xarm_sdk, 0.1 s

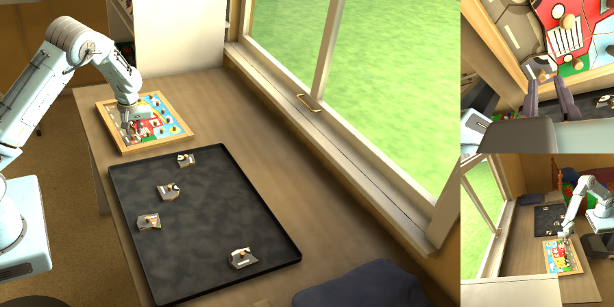R 498 320 824, 0 1 -100, 99 -12 0, 25. Base. Camera 254 -912 1689, 37 70 -61, 91 -41 7
arm.set_servo_cartesian([497.8, 320.4, 824.1, -179.8, -0.4, 83.3])
arm.set_gripper_position(294)
base.move(0.0, 0.0, 0.0)

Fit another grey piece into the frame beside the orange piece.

arm.set_servo_cartesian([506.0, 285.3, 844.1, -179.7, -0.4, 83.3])
base.move(-0.1, 0.0, 0.0)
